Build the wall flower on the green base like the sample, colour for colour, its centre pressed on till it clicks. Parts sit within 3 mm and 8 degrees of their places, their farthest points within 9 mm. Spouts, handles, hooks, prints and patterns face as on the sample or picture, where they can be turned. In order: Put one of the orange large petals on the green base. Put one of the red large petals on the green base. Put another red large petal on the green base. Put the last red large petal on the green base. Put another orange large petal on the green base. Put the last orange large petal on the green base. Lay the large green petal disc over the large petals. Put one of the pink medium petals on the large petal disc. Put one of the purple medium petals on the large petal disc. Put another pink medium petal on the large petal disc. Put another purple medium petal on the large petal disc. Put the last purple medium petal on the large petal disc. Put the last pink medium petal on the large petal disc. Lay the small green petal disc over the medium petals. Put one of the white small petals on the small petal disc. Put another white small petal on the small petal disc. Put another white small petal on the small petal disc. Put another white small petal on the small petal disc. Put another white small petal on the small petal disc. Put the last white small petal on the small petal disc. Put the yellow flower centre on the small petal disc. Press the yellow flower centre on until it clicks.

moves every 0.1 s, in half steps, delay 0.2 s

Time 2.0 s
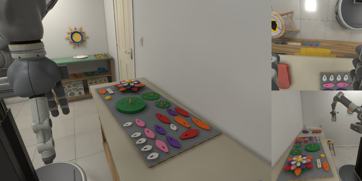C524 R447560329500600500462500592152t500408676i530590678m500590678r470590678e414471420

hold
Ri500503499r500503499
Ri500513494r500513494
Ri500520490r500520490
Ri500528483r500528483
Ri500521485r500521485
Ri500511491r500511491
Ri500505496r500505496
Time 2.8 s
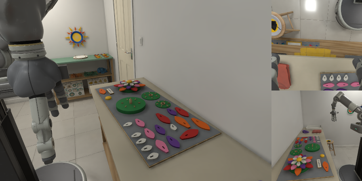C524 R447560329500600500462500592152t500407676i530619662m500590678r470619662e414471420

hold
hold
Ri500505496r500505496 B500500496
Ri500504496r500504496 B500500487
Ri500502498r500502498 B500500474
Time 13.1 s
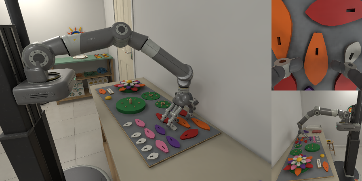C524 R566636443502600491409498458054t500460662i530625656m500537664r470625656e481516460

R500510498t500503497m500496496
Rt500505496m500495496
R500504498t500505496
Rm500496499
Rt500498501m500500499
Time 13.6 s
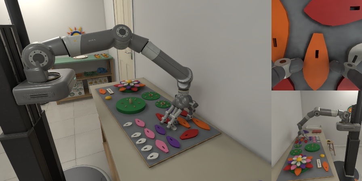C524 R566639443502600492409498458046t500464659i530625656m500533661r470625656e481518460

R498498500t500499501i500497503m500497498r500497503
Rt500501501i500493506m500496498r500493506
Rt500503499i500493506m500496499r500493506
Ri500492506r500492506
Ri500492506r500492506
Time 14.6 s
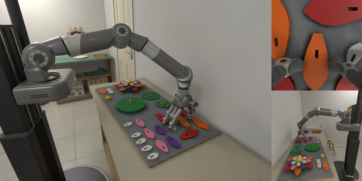C524 R566635443502600491409498458045t500464659i530609669m500532660r470609669e480513461

R449436540
R430438556498498500500
R417444567
R408458576e430430550
R404474578498500502500e428442548
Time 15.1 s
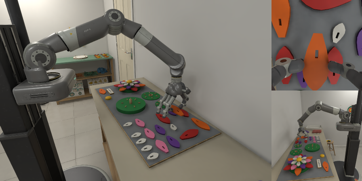C524 R552619454503600491410499457045t500464659i530604671m500532660r470604671e467492472

R402488580e428458550
R401496583498498502500e428466548
R401500583e428472546
R402500580498498500500e425476542
R402500578e425480538
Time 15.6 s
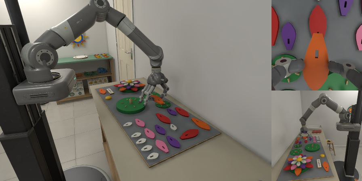C524 R526613476503599490410499456045t500464659i530604671m500532660r470604671e446480485

R402500580498500502500e425484536
R402500580e425488534
R404502578498498500500e424490530
R408508574e428498530
R416516569e425516540
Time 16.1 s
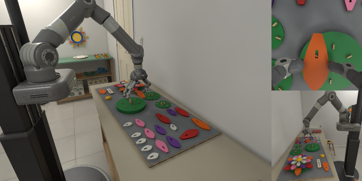C524 R499614499504599489410498456045t500464659i530604671m500532660r470604671e425475495

R430528556e435532544
R446538545e447540541
R466544529
R481544516500498500500
R492536505
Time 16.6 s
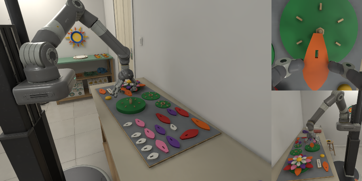C524 R479621514504599488411498455045t500464659i530604671m500532660r470604671e409483505

R498524500
R500510500
hold
hold
hold
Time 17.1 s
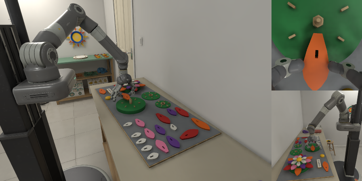C524 R478628516504599488411498454045t500464659i530604671m500532660r470604671e410487507

R500502500
R500506500
R500508500
R500510500
R498510500
R500506500
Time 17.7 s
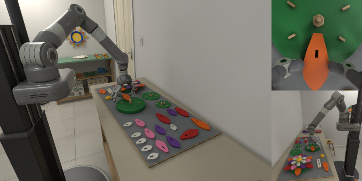C524 R478629516504599488411498454045t500464659i530604671m500532660r470604671e410488508

R502504500
R502504500
hold
R500502498
R500504498
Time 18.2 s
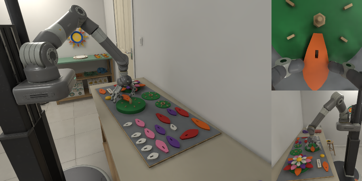C524 R478631516504599488411498454045t500464659i530604671m500532660r470604671e411489508

R500506498
R500504500
hold
hold
Rt500501499
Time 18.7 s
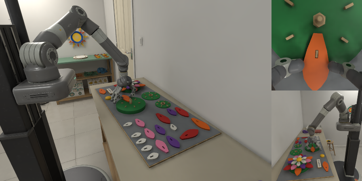C524 R478632516504599488411498454045t500464659i530604671m500532660r470604671e411489508

Rt500501500m500499500
R500498500t500499501m500501500
Rt500498504m500503500
hold
Rt500499500i500510494m500503502r500510494
R500498500i500515490m500502502r500515490
R500494500i500516489r500516489
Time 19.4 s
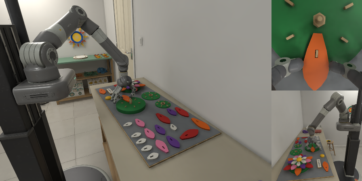C524 R478632516504599488411498454049t500462662i530606670m500534660r470606670e411489508

R502486498t500499502i500511492m500502503
R507480491i500507495r500507495
R515474485500500502500t500499502i500504497r500504497
R530464469502500502500r500502498
R546454454504500504500r500501499
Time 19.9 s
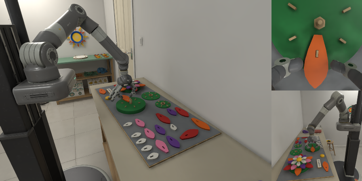C524 R479627514504599488411498454053t500461663i530624658m500537664r470624658e411486507

R565454434506498503500
R578460423506498503500
R583476417506498505500
R587490412506498505500
R591500410506498505500
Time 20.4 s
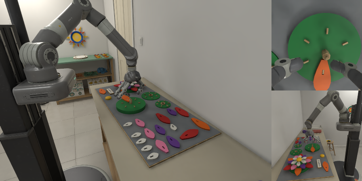C524 R497617496500600494412497453053t500461663i530624657m500537664r470625657e428478495

R591506408506500505500
R591518410508500505500
R589528412508498505500
R585540415508498503500
R578546421506498501500
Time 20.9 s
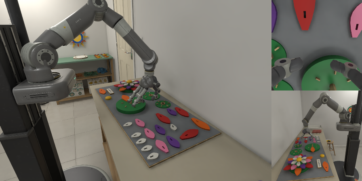C524 R522620472494600501413495451053t500461663i530624657m500537664r470625657e455484480

R563546437504498502500
R548542452504500502500
R532532469504500500500
R517522485
R506510496
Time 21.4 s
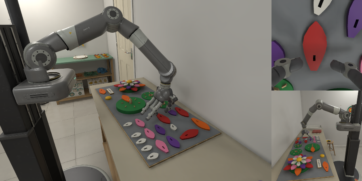C524 R538632456491599505414495450053t500461663i530624657m500537664r470625657e472498468

hold
R500500500500500500500
hold
hold
R500508500
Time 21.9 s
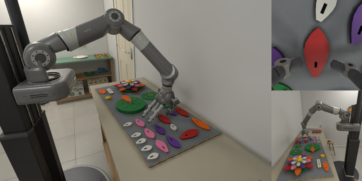C524 R539633455492600505414495449053t500461663i530624657m500537664r470625657e473499467

R500516498
R500520498
R500516500
R498512502
R498510500t500502497m500496496
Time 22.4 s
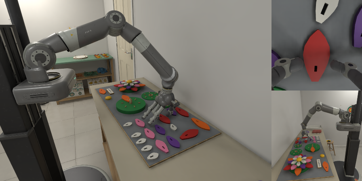C524 R539637455492600505414495449053t500461663i530624657m500537664r470625657e474501467

Rt500505495m500495496
R498506500t500504496m500495497
Rm500496499
R500500500m500499500
Rt500498503i500499501m500496498r500498502
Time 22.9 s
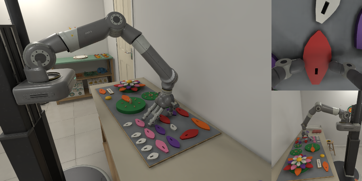C524 R539639455492600505414496450045t500465658i530624657m500533661r470625657e474502467

Rt500499504i500495504m500495498r500494505
Rt500500503i500493506r500493506
Rt500502499i500493506m500495499r500493506
R500500500t500503498i500492506r500492506
R500492500i500495504
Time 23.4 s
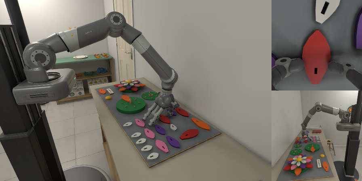C524 R539638455492600505414496450045t500463661i530618663m500531660r470619662e474502467

R498482500i500497502
R492470505i500497502r500495503
R485462511i500498501r500495503
R467458519500502500500i500497502r500495503
R452458526502502500500i500497502r500495503
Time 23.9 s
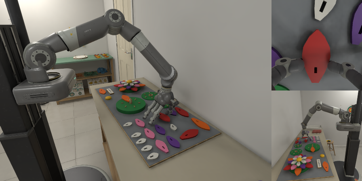C524 R536632457492600506414496450044t500464660i530611668m500531660r470608669e471497468

R433466538502502502500
R418478547502504502500
R406492554502504502500
R402500556502504502500
R410508552502504502500
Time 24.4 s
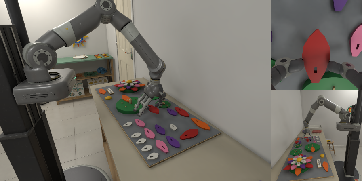C524 R517625468492599508412497452044t500464660i530609669m500531660r470605672e459483475

R423512545
R441512533502502502500
R458510524
R475508514
R489506507
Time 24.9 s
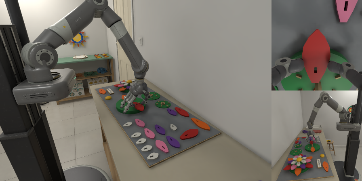C524 R497628479492599510411497455044t500464660i530609669m500531660r470605672e449477480

R496504502
hold
hold
R500502500500502500500
R500504500
R500506498500502500500
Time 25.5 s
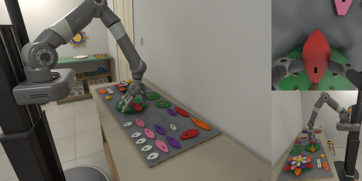C524 R497629479492599510411497455044t500464660i530609669m500531660r470605672e449478480

R500506498
R500506498
R498504498
R498502500
R498502502
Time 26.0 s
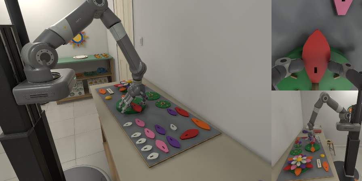C524 R496631479492599510410497456044t500463660i530609669m500531660r470605672e450478481

R500506502
hold
R502504500
R500504500
hold
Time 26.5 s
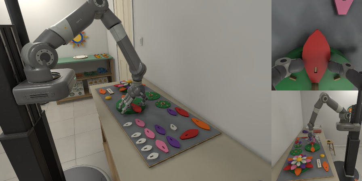C524 R496632479492599510410497456044t500463660i530609669m500531660r470605672e450479481

hold
Rt500502499i500499500m500497499
Rt500501500m500499500
R500500500t500499501i500501500m500501500
Rt500498504m500502500
Rt500497504m500503500
hold
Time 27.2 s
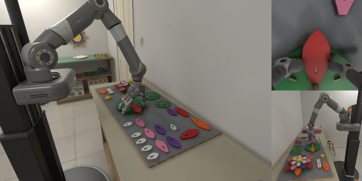C524 R496632479492599510410497456047t500462662i530610669m500532660r470605672e451479481

Ri500501499
Ri500499500
hold
R500496500t500499500i500501499
R502490500t500496502i500500499m500502501
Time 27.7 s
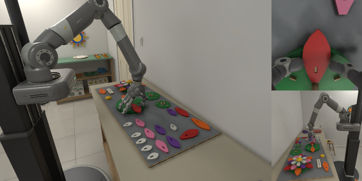C524 R496632479492599510410497456049t500462663i530603673m500534661r470605672e450479481

R510486499t500498501i500509494m500504505r500505497
R522484496t500501498i500512492m500503504r500512492
R542480494t500501498i500521484r500515489
R564480495i500516487r500513490
R588486493500502498500r500509493
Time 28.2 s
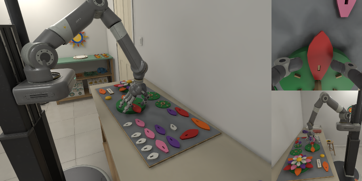C524 R503627479492599510410497456054t500461663i530613666m500538665r470617663e450479480

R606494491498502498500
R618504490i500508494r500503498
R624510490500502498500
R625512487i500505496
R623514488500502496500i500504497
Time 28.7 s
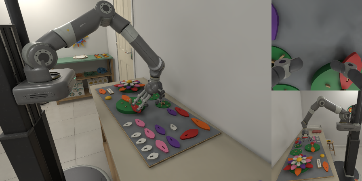C524 R534627476492599509410497457054t500461662i530622659m500538665r470625657e463493478

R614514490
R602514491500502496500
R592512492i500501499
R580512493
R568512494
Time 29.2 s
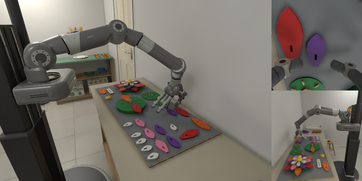C524 R561630474493600507409497458054t500461662i530623659m500538665r470624657e477516468

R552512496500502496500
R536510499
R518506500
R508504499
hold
